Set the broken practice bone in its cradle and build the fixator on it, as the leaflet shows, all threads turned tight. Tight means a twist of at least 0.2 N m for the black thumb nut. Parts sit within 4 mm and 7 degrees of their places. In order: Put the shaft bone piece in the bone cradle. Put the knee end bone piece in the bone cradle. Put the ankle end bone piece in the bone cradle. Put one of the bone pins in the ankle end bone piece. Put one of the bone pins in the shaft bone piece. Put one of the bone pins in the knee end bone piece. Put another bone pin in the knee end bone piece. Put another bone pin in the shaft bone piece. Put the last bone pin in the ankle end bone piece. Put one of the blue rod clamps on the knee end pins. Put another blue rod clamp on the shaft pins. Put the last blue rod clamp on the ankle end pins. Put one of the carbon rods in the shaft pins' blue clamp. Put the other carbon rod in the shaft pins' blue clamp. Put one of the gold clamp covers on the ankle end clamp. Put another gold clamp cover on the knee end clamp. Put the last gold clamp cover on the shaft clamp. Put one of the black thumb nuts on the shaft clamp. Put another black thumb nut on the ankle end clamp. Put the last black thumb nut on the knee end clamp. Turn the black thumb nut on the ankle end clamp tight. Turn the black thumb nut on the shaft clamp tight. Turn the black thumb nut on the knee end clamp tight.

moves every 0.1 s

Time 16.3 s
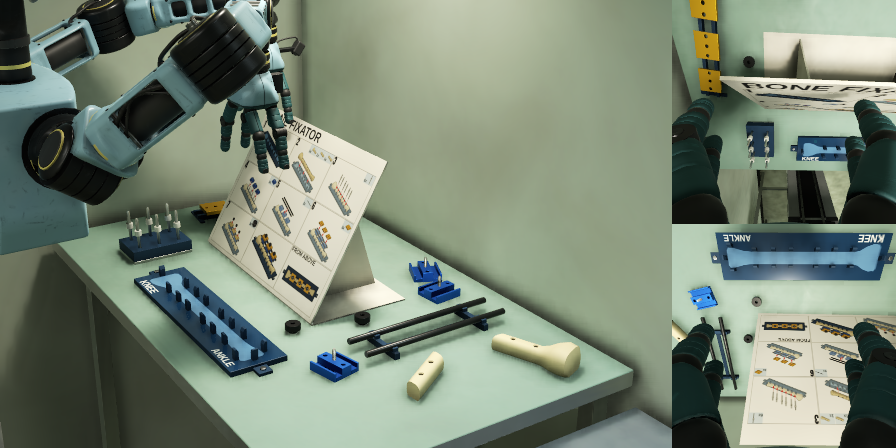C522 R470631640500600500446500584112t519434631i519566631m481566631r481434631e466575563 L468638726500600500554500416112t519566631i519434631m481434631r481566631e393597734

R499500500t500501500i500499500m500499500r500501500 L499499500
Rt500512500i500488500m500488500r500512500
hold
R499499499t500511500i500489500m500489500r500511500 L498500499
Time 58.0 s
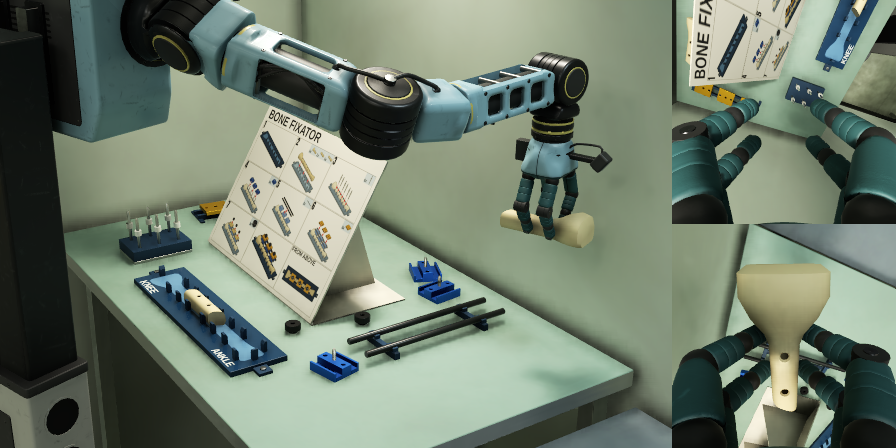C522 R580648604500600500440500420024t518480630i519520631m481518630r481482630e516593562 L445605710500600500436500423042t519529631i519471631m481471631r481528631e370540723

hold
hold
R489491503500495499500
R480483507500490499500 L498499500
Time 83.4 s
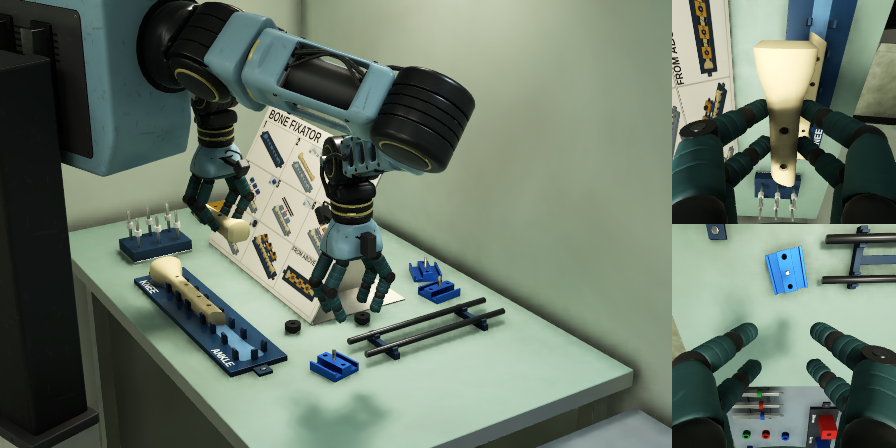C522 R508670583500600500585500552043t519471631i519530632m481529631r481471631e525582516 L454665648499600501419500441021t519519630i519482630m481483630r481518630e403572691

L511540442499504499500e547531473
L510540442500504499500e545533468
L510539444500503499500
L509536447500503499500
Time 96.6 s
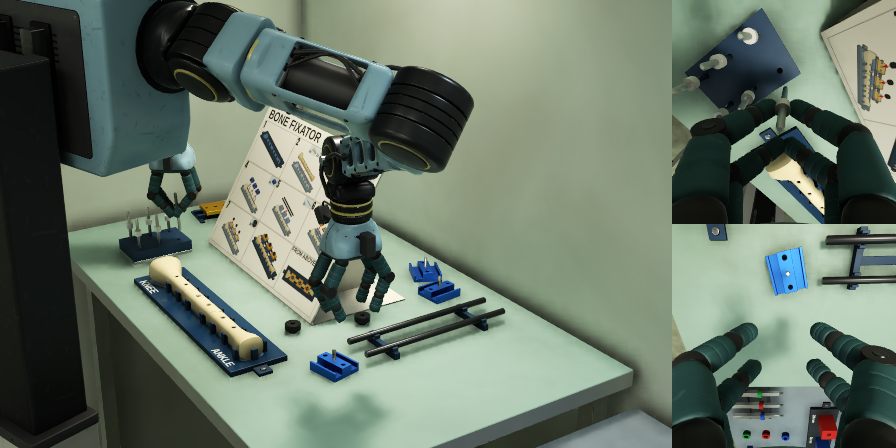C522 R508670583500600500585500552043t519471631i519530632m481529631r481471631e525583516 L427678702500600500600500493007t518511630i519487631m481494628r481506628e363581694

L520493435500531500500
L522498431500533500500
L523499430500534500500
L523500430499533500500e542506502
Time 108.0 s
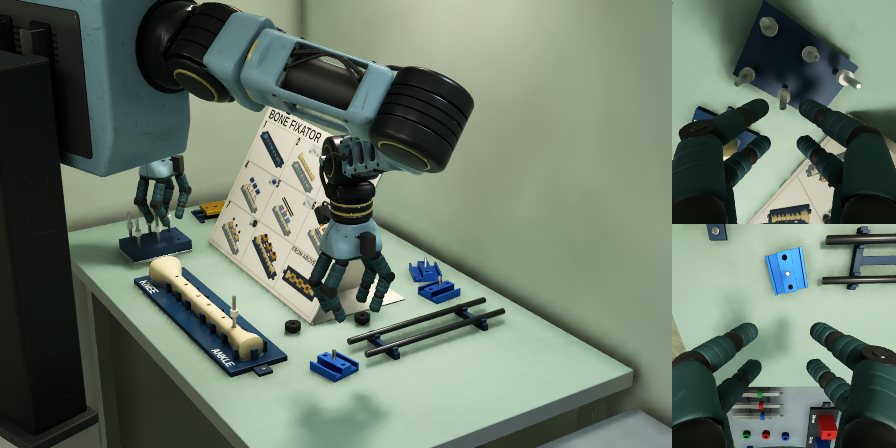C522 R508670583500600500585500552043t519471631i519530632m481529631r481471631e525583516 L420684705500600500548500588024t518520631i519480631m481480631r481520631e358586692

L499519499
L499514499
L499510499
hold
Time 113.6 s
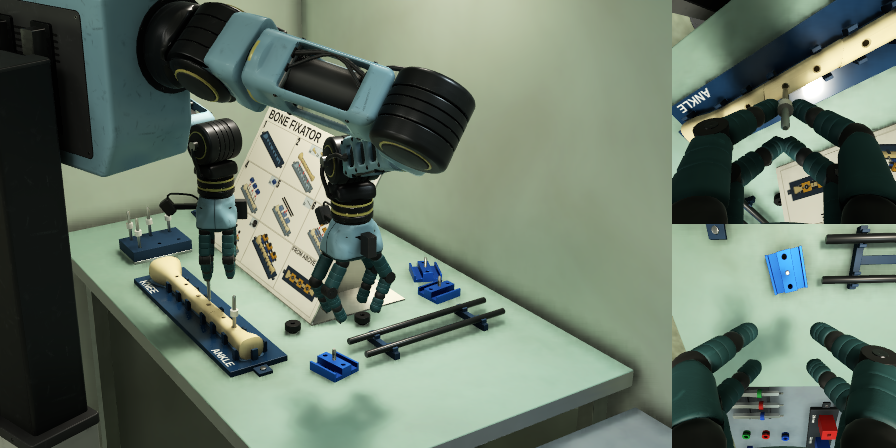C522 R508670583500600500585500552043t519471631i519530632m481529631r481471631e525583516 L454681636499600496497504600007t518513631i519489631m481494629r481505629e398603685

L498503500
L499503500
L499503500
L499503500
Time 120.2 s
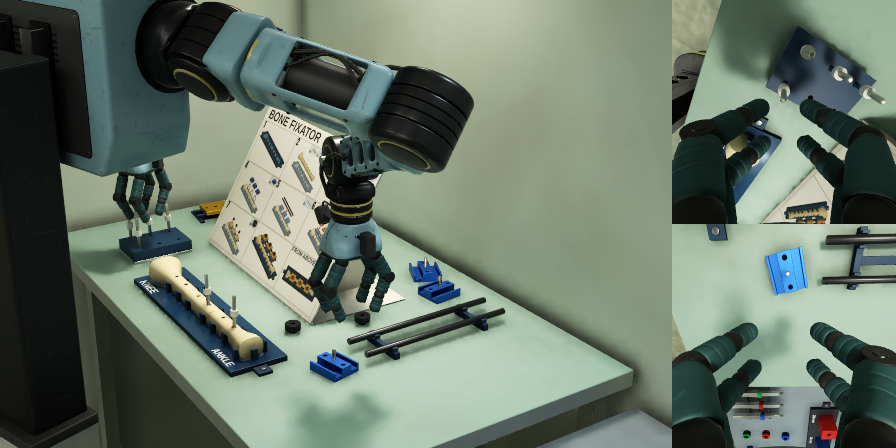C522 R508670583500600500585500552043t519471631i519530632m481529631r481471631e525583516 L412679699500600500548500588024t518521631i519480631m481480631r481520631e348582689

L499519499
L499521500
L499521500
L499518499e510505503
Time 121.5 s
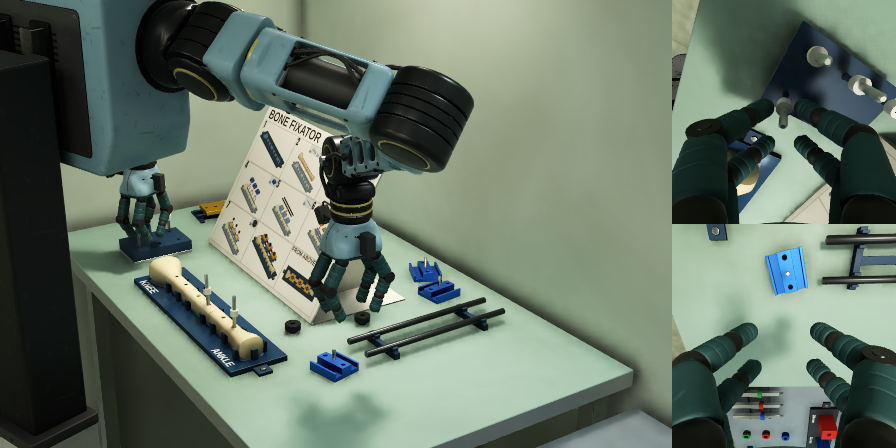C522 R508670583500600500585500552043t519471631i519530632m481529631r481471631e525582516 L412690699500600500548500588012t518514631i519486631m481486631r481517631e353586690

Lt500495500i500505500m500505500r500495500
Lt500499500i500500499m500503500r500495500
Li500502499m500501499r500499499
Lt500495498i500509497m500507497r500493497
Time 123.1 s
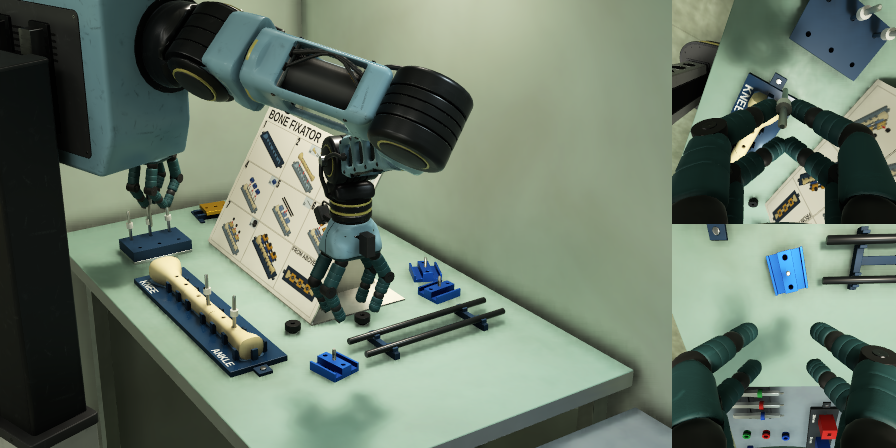C522 R508670583500600500585500552043t519471631i519530632m481529631r481471631e525582516 L422668683500600501548500588007t518512630i519488631m481495628r481506628e352581690

L540500438
L539507438499499500500
L536517441
L532525446
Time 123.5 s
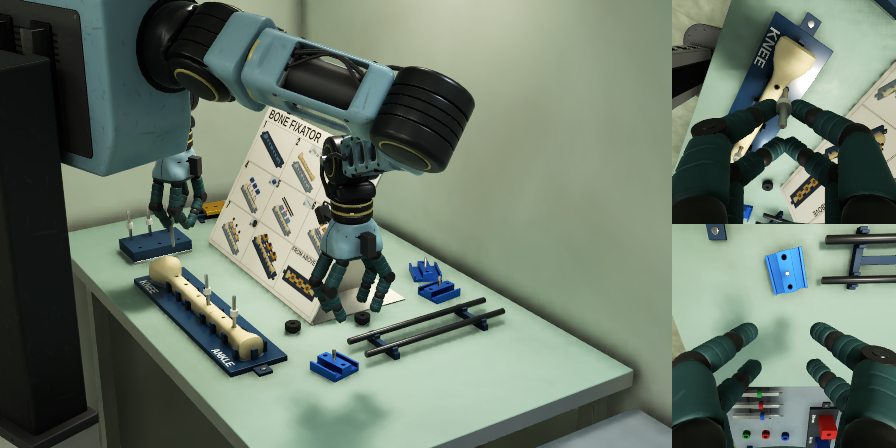C522 R508670583500600500585500552043t519471631i519530632m481529631r481471631e525583516 L435671663499600500547500588007t518512630i519488631m481495628r481506628e369587694

L526528456e547525495
L520526467
L511517480
hold
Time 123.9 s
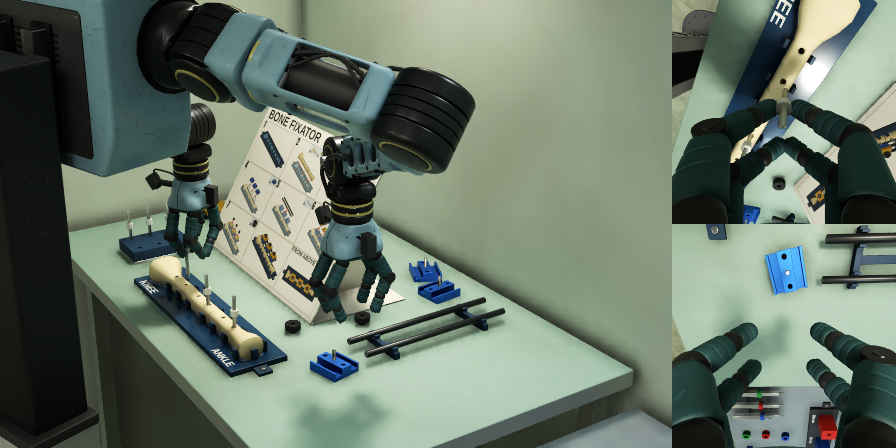C522 R508670583500600500585500552043t519471631i519530632m481529631r481471631e525583516 L442679652499600500547500588007t518512630i519488631m481495628r481506628e383595692

hold
hold
L499500500
L499500500
L499501501
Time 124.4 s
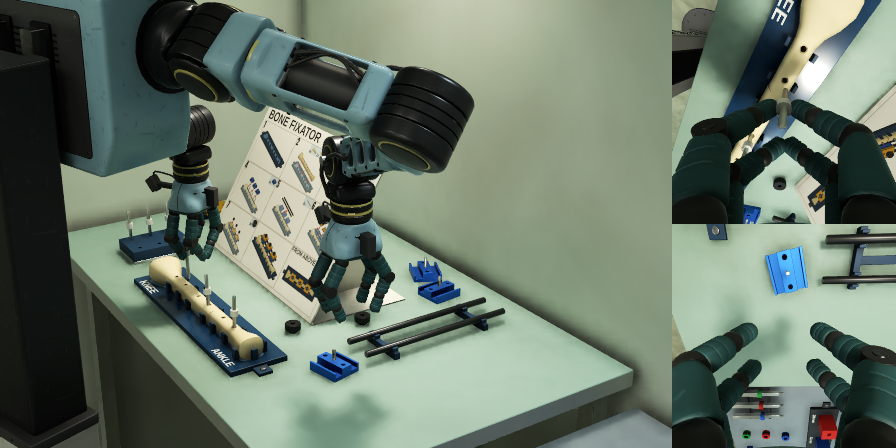C522 R508670583500600500585500552043t519471631i519530632m481529631r481471631e525583516 L442680652500600500547500588007t518512630i519488631m481495628r481506628e384595691

L497502502499500501500
L496504503498500502500
L495505503498500503500
L496505502
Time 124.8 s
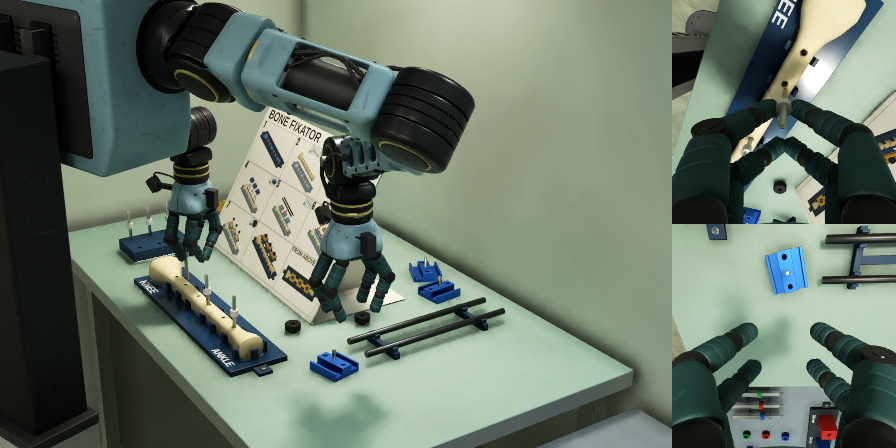C522 R508670583500600500585500552043t519471631i519530632m481529631r481471631e525583516 L441681653498600498547503588007t518512630i519488631m481495628r481506628e383595691

L497504501
L499503500
L499503500
L499503499
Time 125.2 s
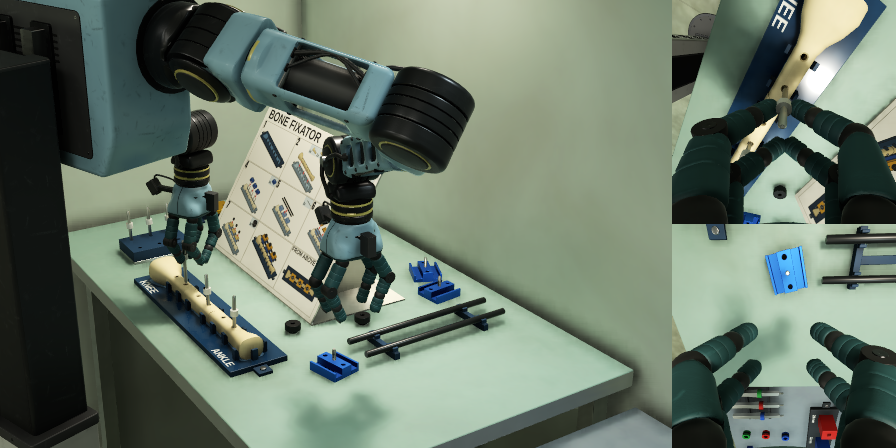C522 R508670583500600500585500552043t519471631i519530632m481529631r481471631e525583516 L441682653497600498547504588007t518512630i519488631m481495628r481506628e383596691

L499503499
L499503499
L499504500
hold
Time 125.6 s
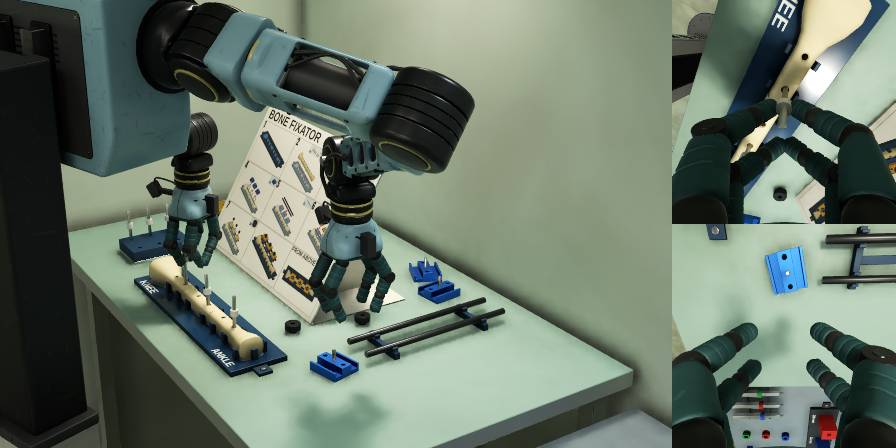C522 R508670583500600500585500552043t519471631i519530632m481529631r481471631e525583516 L441683653497600498547504588007t518512630i519488631m481495628r481506628e384597691

hold
hold
hold
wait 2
L498500500
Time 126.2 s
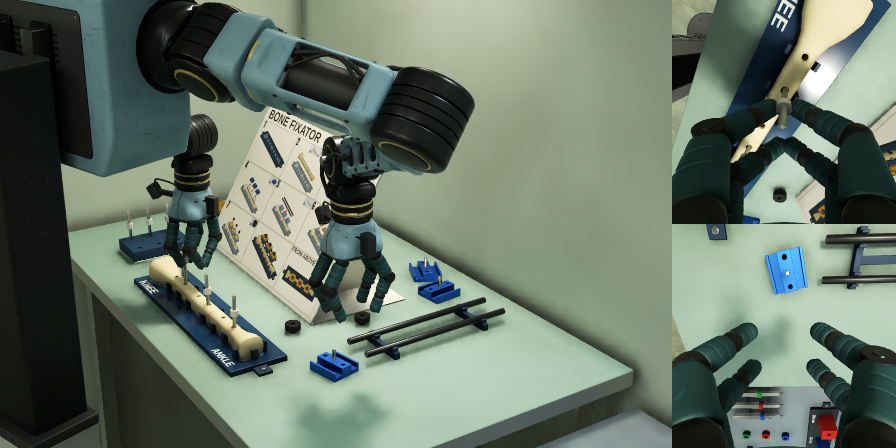C522 R508670583500600500585500552043t519471631i519530632m481529631r481471631e525583516 L441684653497600498547504588007t518512630i519488631m481495628r481506628e384597691

hold
hold
hold
L499502500
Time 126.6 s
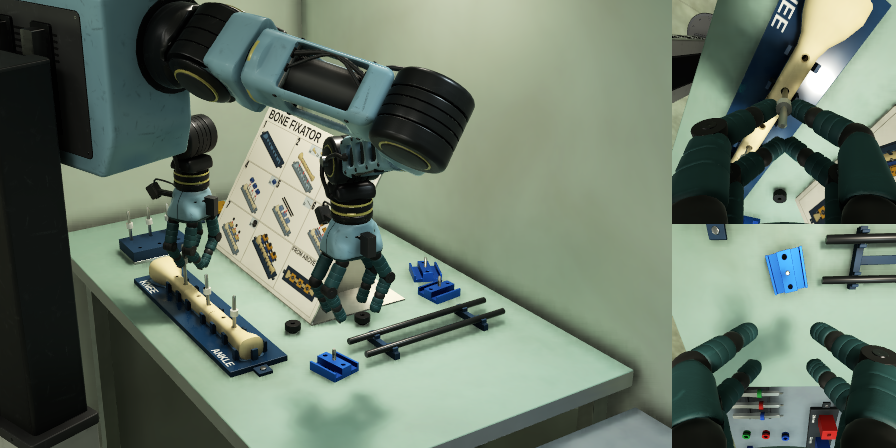C522 R508670583500600500585500552043t519471631i519530632m481529631r481471631e525583516 L441684653497600498547504588007t518512630i519488631m481495628r481506628e384597691

L499505500
L499508500499500501500
L500510500
L500510501499500502500
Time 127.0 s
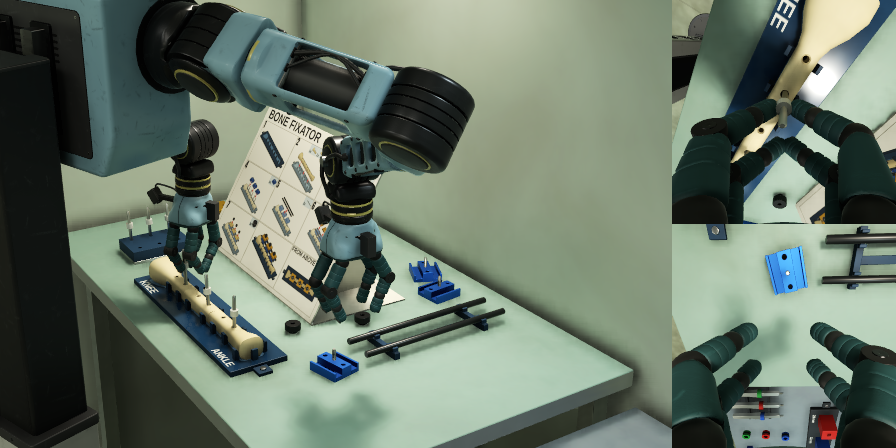C522 R508670583500600500585500552043t519471631i519530632m481529631r481471631e525583516 L441687653496600497547505588007t518512630i519488631m481495628r481506628e384598690

L500509500499500502500
L500507500
L500505500499500501500
hold
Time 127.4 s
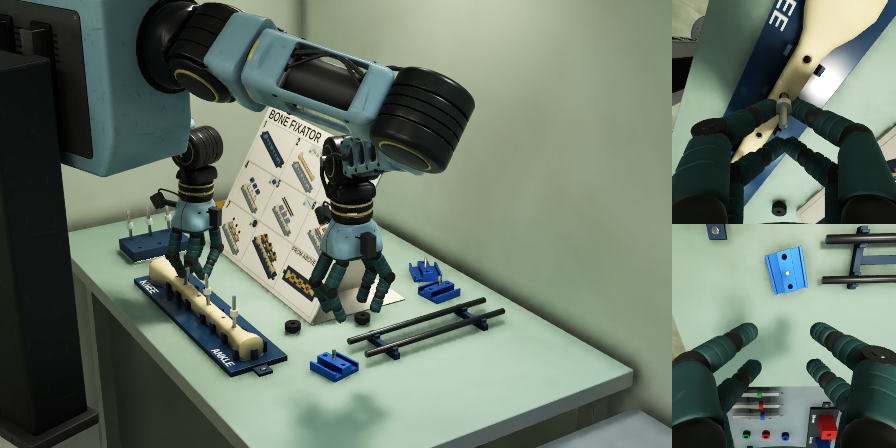C522 R508670583500600500585500552043t519471631i519530632m481529631r481471631e525583516 L441689654494600496547507588007t518511630i519488631m481495628r481506628e386599690

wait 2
Lt500491497i500515494m500509496r500491496
Lt500497499i500505498m500503499r500497499
Lt500501500i500499500m500499500r500501500
Lt500503500i500497500m500497500r500503500
Lt500505500i500495500m500495500r500505500
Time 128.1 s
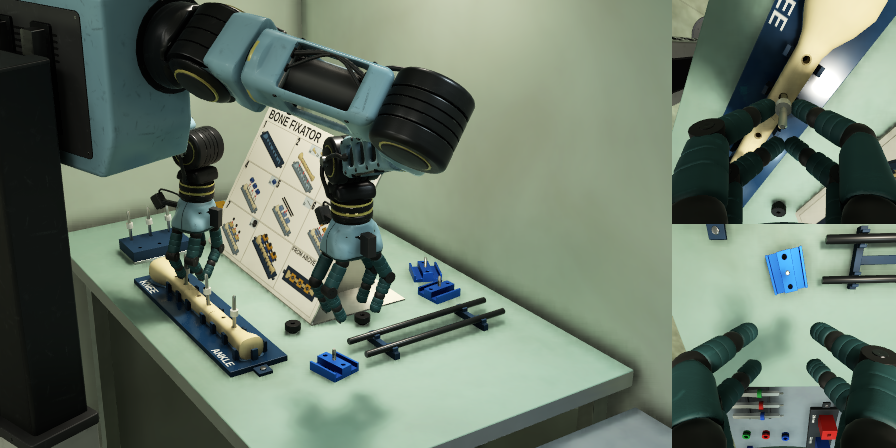C522 R508670583500600500585500552043t519471631i519530632m481529631r481471631e525583516 L441689654493600496547507588012t518514631i519485631m481493628r481509629e386599690

Lt500508500i500493500m500490501r500508501
Lt500505500m500490502r500509502
Li500497500m500491502r500508502
hold
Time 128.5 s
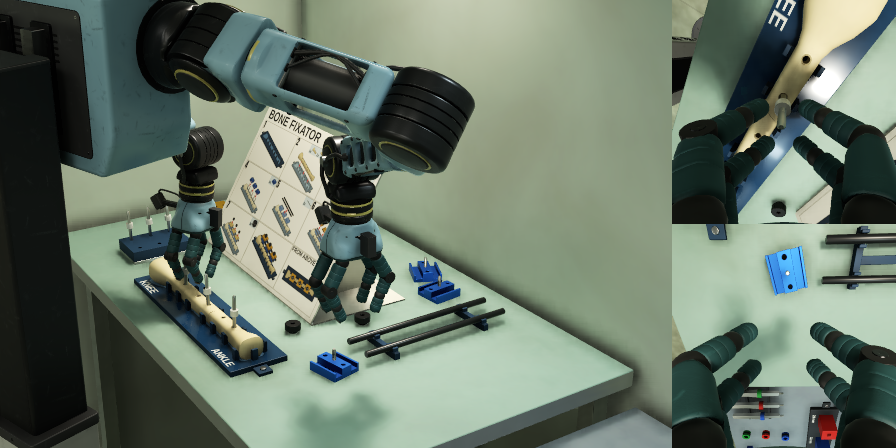C522 R508670583500600500585500552043t519471631i519530632m481529631r481471631e525583516 L441689654493600496547507588024t518520631i519480631m481483630r481517630e386599690

L499492500m500496501
L499483500
L499472500
L497466501500502500500r500501500
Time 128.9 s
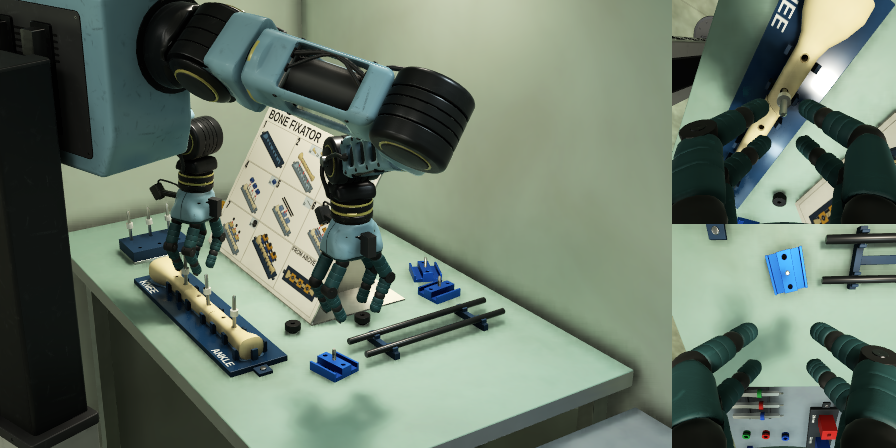C522 R508670583500600500585500552043t519471631i519530632m481529631r481471631e525583516 L441683654494600496547507588024t518520631i519480631m481480631r481519631e385597691

L490466511500510499500t500501500e484478509
L481472522499519497500e471473510
L472483534498528496500
L466492540497534495500
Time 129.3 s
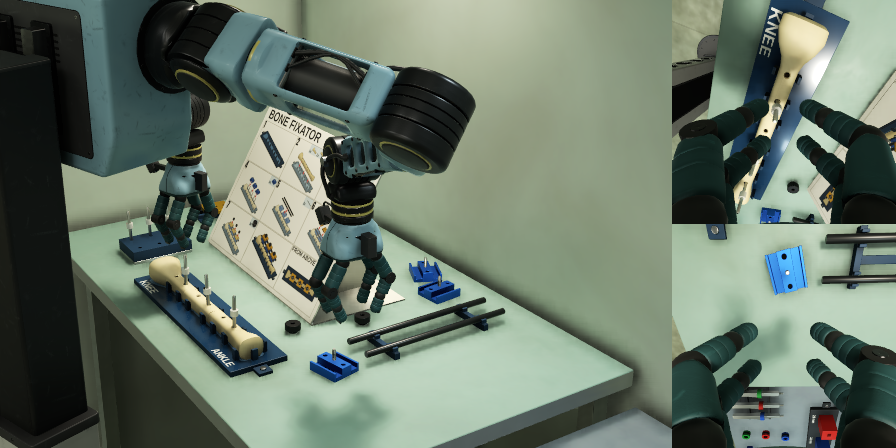C522 R508670583500600500585500552043t519471631i519530632m481529631r481471631e525582516 L435675661496600496565506575024t518520631i519480631m481480631r481520631e376589694

L463497544497537495500
L463499545496538495500
L463500545496538496500
L464500545496538496500
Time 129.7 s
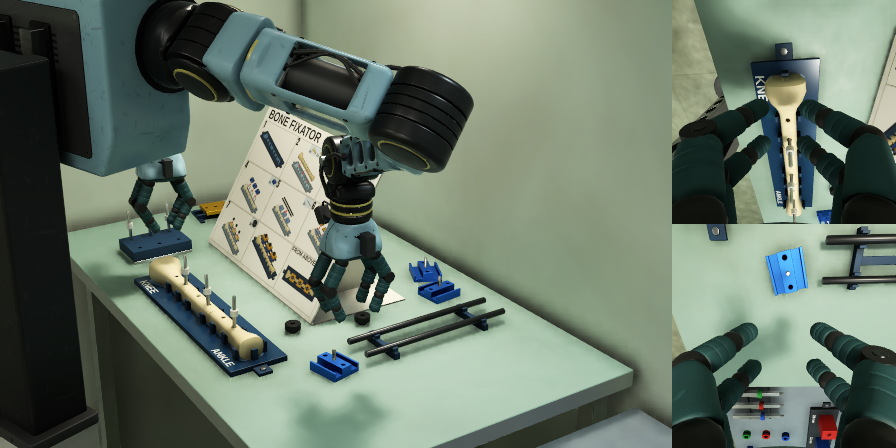C522 R508670583500600500585500552043t519471631i519530632m481529631r481471631e525582516 L424675677499600492591504541024t518520631i519480631m481480631r481520631e360583693

L464500545496538497500
L464500545495538497500
L464500545495538498500
L465499545494538498500
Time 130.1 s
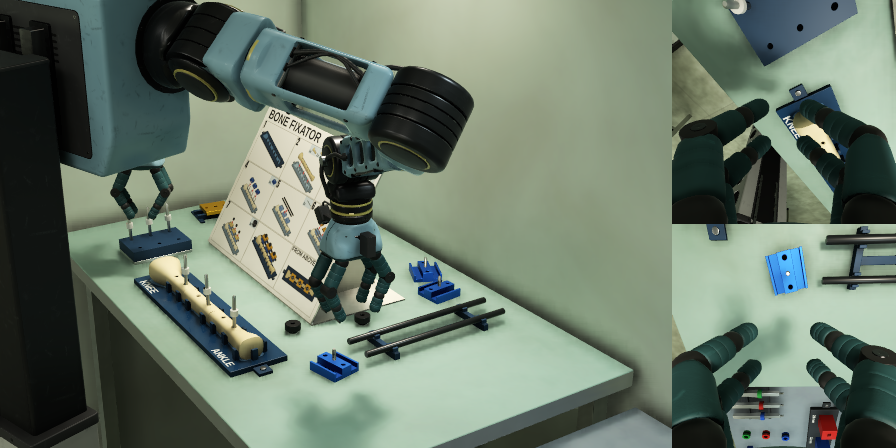C522 R508670583500600500585500552043t519471631i519530632m481529631r481471631e525583516 L412675692498599486600502498024t518520631i519480631m481480631r481520631e349580689

L466499543494537499500
L468500540495535500500e499496500
L472506534496530500500
L479510526497524501500
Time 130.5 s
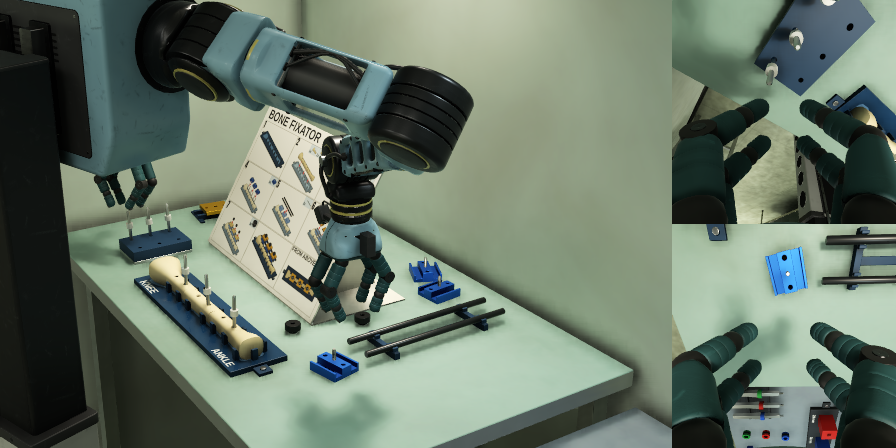C522 R508670583500600500585500552043t519471631i519530632m481529631r481471631e525582516 L402676705492598482592500461024t518520631i519480631m481480631r481520631e347579689

L487509516498515501500
L494505507
hold
L499500499
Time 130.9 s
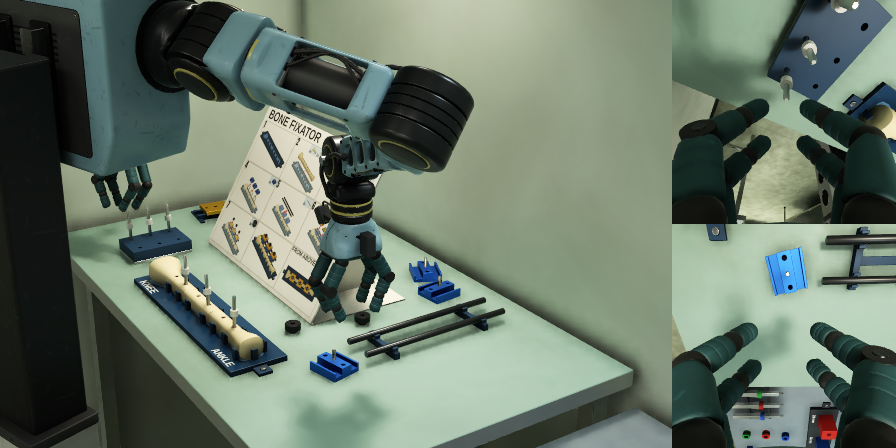C522 R508670583500600500585500552043t519471631i519530632m481529631r481471631e525582516 L399678708490598481588500452024t518520631i519480631m481480631r481520631e349580689

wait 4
L500500499
hold
hold
L501505498501500499500
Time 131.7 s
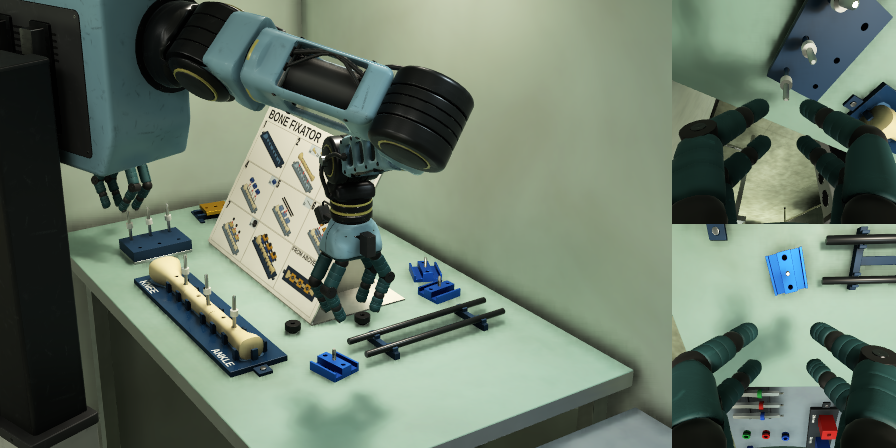C522 R508670583500600500585500552043t519471631i519530632m481529631r481471631e525582516 L399678708490598481588500452024t518520631i519480631m481480631r481520631e349580689

L501512497
L501518497
L501521498
L500520499
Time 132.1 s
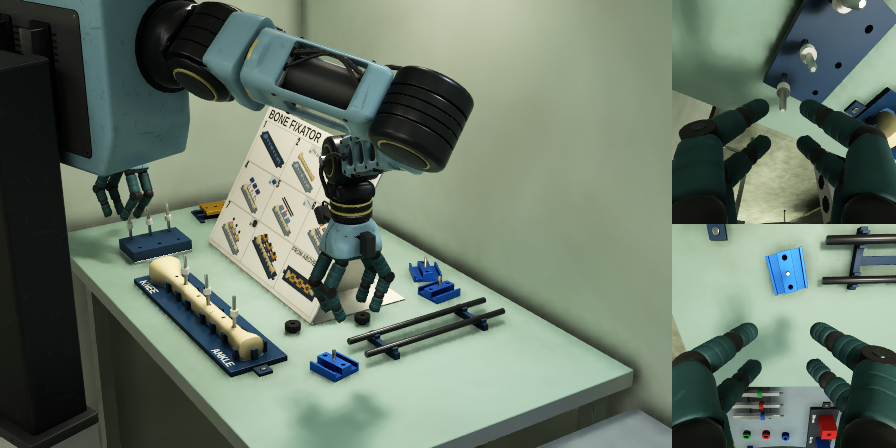C522 R508670583500600500585500552043t519471631i519530632m481529631r481471631e525582516 L400683707490598482588500452024t518520631i519480631m481480631r481520631e351582690

L500519499
L499514499
L500510499
hold
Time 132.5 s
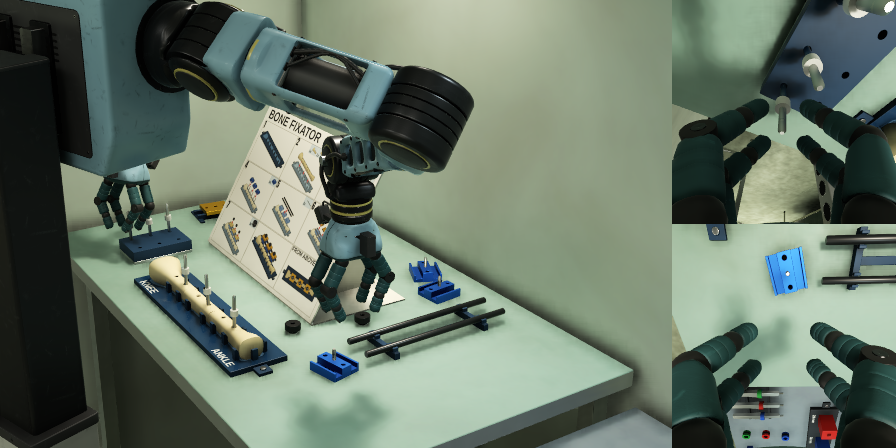C522 R508670583500600500585500552043t519471631i519530632m481529631r481471631e525582516 L400688708490598482588500452024t518520631i519480631m481480631r481520631e354584691

hold
hold
hold
Lt500490500i500510500m500510500r500490500
Lt500498500i500505499m500504499r500496499
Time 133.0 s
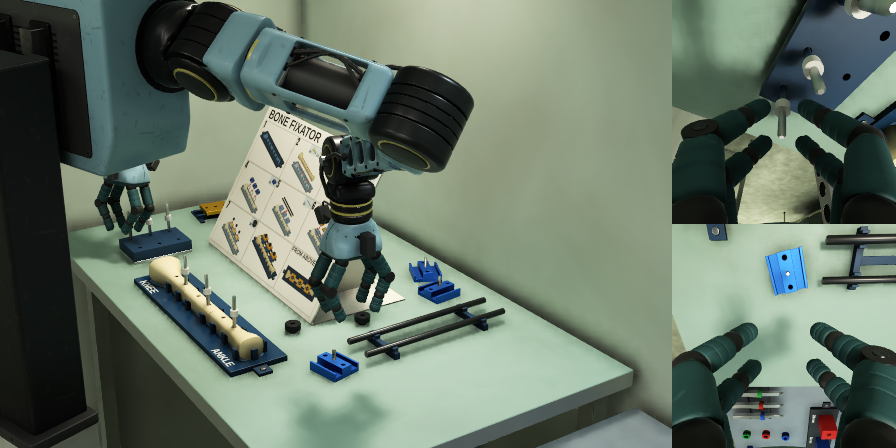C522 R508670583500600500585500552043t519471631i519530632m481529631r481471631e525582516 L400689708490598482588500452017t518516631i519483631m481484631r481516631e354585691

Lt500497500i500504500m500503500r500497500
Lt500496500i500505500m500504500r500496500
Lt500496501i500504501r500497501
Lt500496500i500504500r500496500
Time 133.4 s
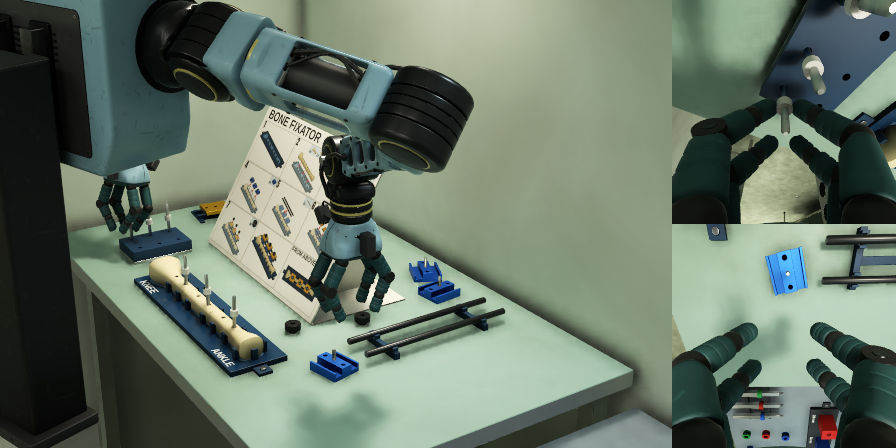C522 R508670583500600500585500552043t519471631i519530632m481529631r481471631e525582516 L400689708490598482588500452010t518514632i519487632m481488631r481513631e354585691

Lt500498499i500503498m500502499r500498499
L499500499t500493497i500511495m500508496r500491496
Lt500489495i500518492m500515493r500485493
Lt500488494i500519491m500515492r500485492
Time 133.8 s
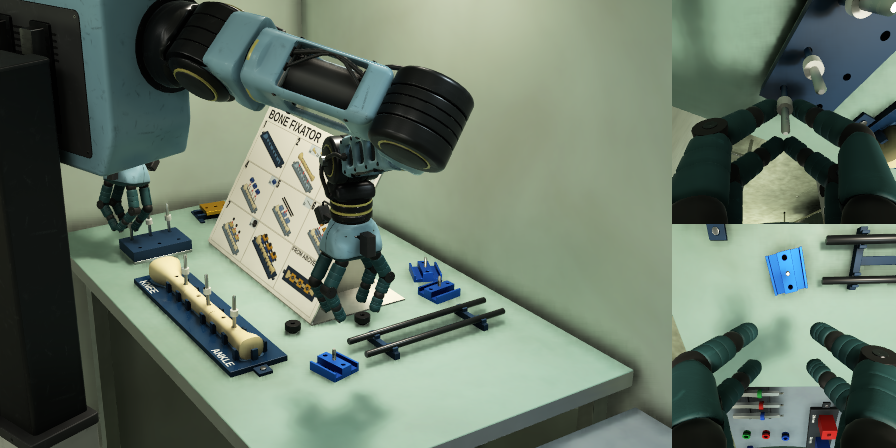C522 R508670583500600500585500552043t519471631i519530632m481529631r481471631e525582516 L400689708490598482588500452007t518512631i519489631m481494628r481506628e354585691

L499497499t500487495i500519491m500513494r500488494
L499492499t500488495
L500484499
L500477499
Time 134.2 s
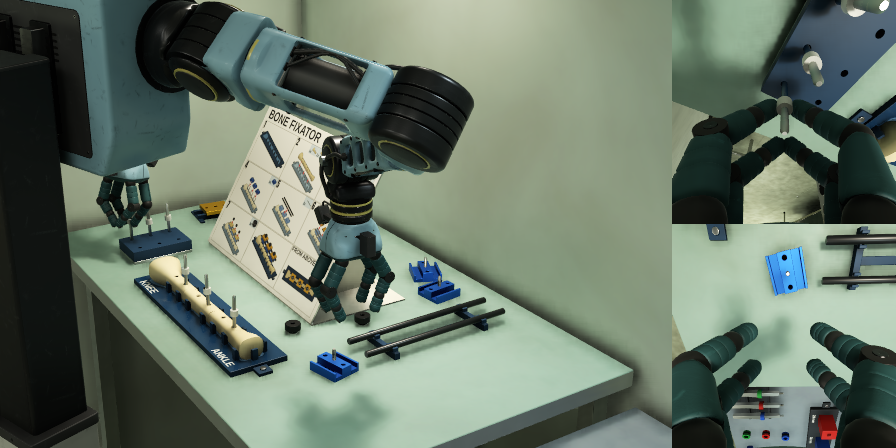C522 R508670583500600500585500552043t519471631i519530632m481529631r481471631e525582516 L400686708490598482588500452007t518512630i519489631m481495628r481506628e353584690

L502466496500503500500
L505454491500509500500
L510451482500518500500
L516459474500528500500e496485500
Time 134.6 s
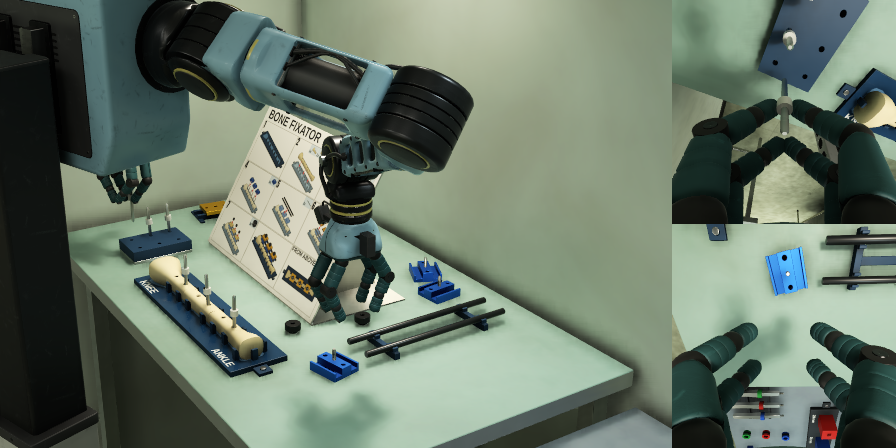C522 R508670583500600500585500552043t519471631i519530632m481529631r481471631e525582516 L402672704489598484581500442007t518512630i519489631m481495628r481506628e348579689

L520474467499535500500
L523487464499538501500
L524495463499539501500
L524498463500539500500
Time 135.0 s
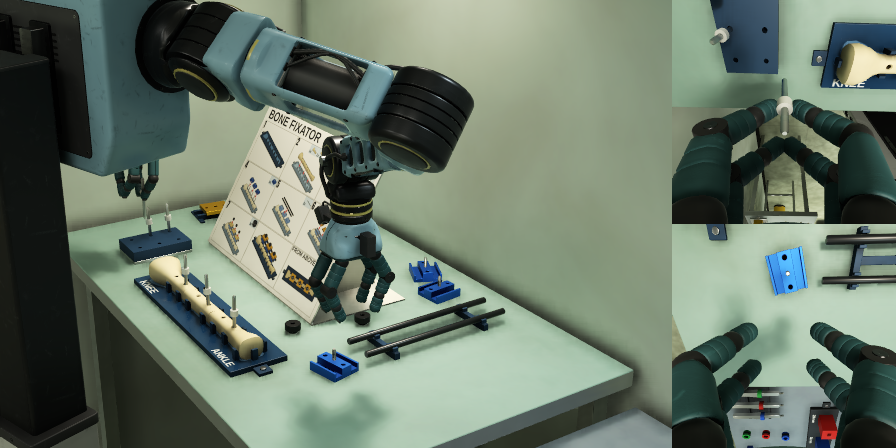C522 R508670583500600500585500552043t519471631i519530632m481529631r481471631e525583516 L410667693482598490549500413007t518512630i519489631m481495628r481506628e351577691

L523499463500539500500
L522499462500539500500
L522501462499539500500
L522504463499539500500
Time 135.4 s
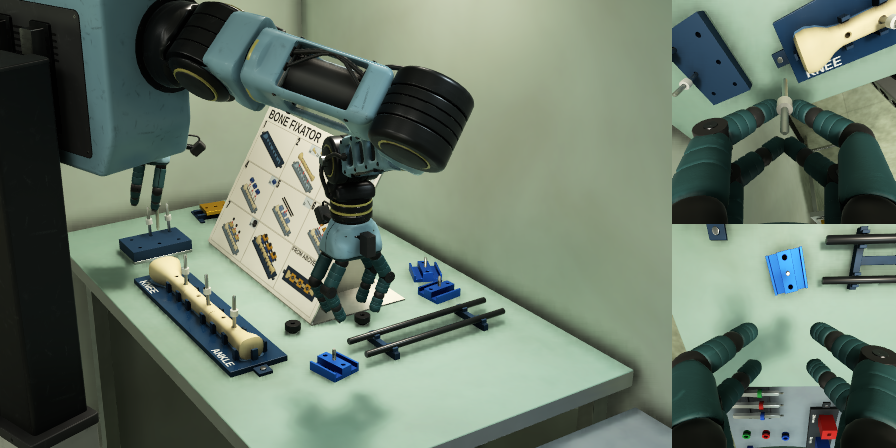C522 R508670583500600500585500552043t519471631i519530632m481529631r481471631e525582516 L417667681479598499506500400007t518512630i519489631m481495628r481506628e360578693

L521510464499539500500e538505507
L521519465500537499500
L519526468500533499500
L515529473499527499500
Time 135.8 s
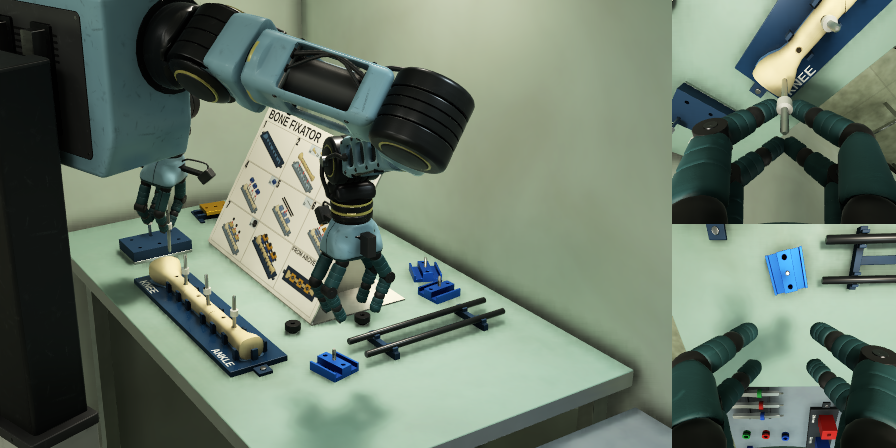C522 R508670583500600500585500552043t519471631i519530632m481529631r481471631e525583516 L424674670481598508464500407007t518512630i519489631m481495628r481506628e374581695

L510524481499519500500
L505514490
L501506496500504499500
L499501499500501499500
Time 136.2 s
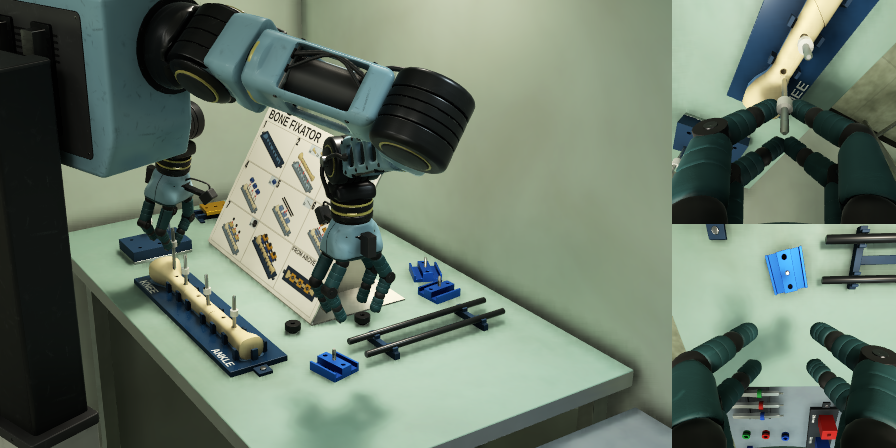C522 R508670583500600500585500552043t519471631i519530632m481529631r481471631e525583516 L426679666482598509453500412007t518512630i519489631m481495628r481506628e381585695

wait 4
L499500500
hold
L498500500
hold
hold
L499499500
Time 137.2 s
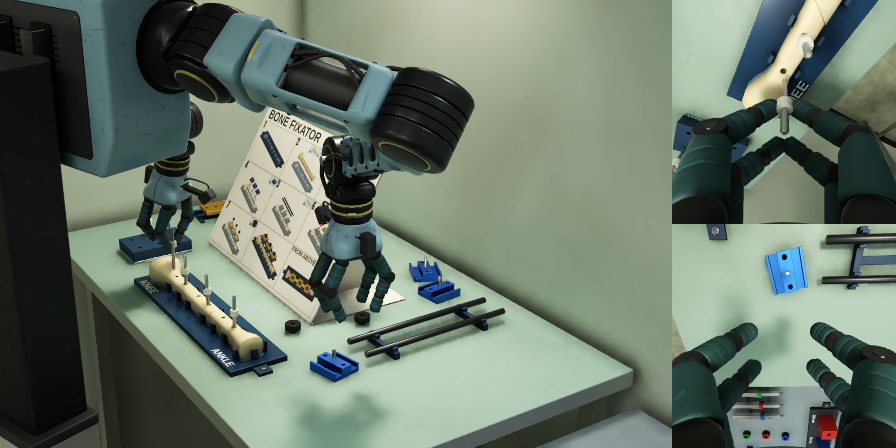C522 R508670583500600500585500552043t519471631i519530632m481529631r481471631e525583516 L426679666482598509453500412007t518512630i519489631m481495628r481506628e380585695

hold
L500500500
L500502499500500499500
L501504499
L501504499500500498500
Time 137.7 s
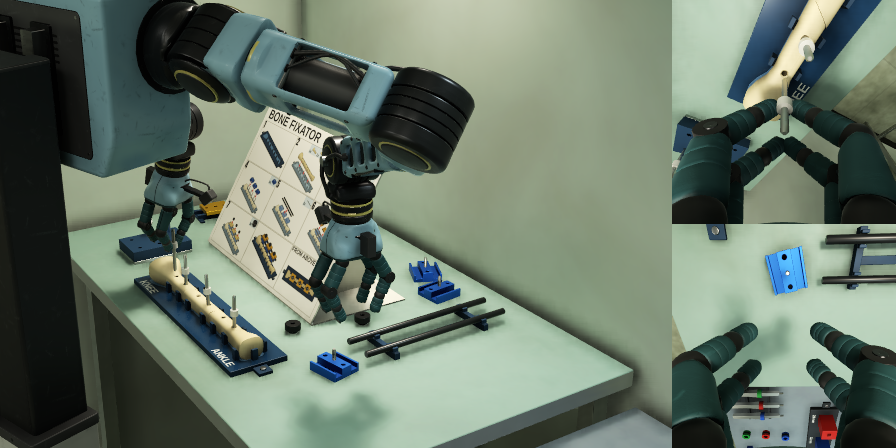C522 R508670583500600500585500552043t519471631i519530632m481529631r481471631e525583516 L427680666483598509453500412007t518512630i519489631m481495628r481506628e380585695

L500504499
L499504499
L499504500
L499504500
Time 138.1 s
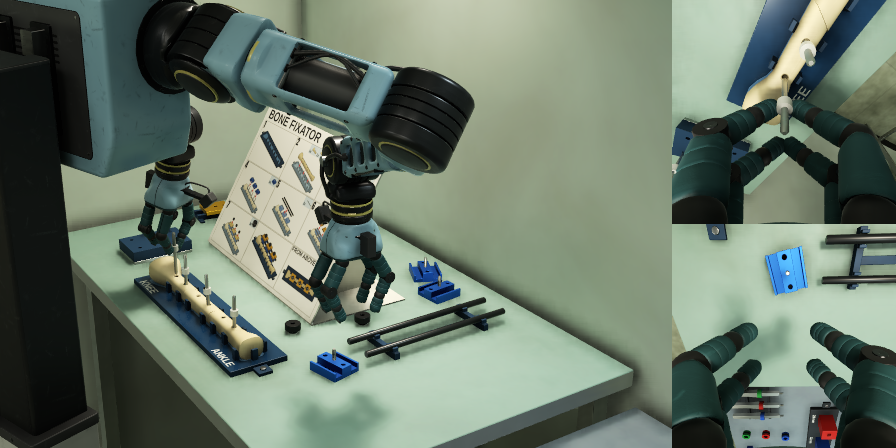C522 R508670583500600500585500552043t519471631i519530632m481529631r481471631e525583516 L427681666484598509453500412007t518512630i519489631m481495628r481506628e380586694

L499503500
L499503499
L499503499
L499503499
